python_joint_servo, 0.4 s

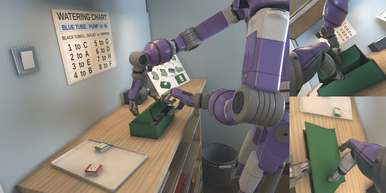R joints 70 4 -80 59 62 -76 12, 457 38 905, -36 -34 -87, 64 59 -50, 96, tips 14 -11 123, 23 107 124, 7 106 125, -10 41 66. L joints 12 33 -69 108 -80 -66 103, 363 52 922, 81 -6 -59, -59 4 -81, 32, tips 10 -5 124, 23 -51 125, 6 -54 124, -10 -43 56. Torso joints 540. Base. Camera 94 880 1241, 38 -88 -30, -92 -37 -11
right.servo_j([1.229, 0.068, -1.400, 1.028, 1.077, -1.319, 0.209])
right.gripper.move(0.096)
right.move_thumb(0.014, -0.011, 0.123)
right.move_index(0.023, 0.107, 0.124)
right.move_middle(0.007, 0.106, 0.125)
right.move_ring(-0.010, 0.041, 0.066)
left.servo_j([0.212, 0.571, -1.212, 1.878, -1.401, -1.143, 1.799])
left.gripper.move(0.032)
left.move_thumb(0.010, -0.005, 0.124)
left.move_index(0.023, -0.051, 0.125)
left.move_middle(0.006, -0.054, 0.124)
left.move_ring(-0.010, -0.043, 0.056)
torso.move(0.540)
base.move(0.000, 0.000, 0.000)

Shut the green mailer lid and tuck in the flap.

right.servo_j([1.206, 0.173, -1.431, 1.222, 1.015, -1.232, 0.359])
right.gripper.move(0.087)
right.move_thumb(0.018, -0.008, 0.123)
right.move_index(0.026, 0.102, 0.126)
right.move_middle(0.006, 0.107, 0.125)
left.servo_j([0.211, 0.561, -1.217, 1.836, -1.427, -1.148, 1.836])
left.gripper.move(0.035)
left.move_index(0.024, -0.055, 0.126)
left.move_middle(0.006, -0.055, 0.125)
torso.move(0.539)
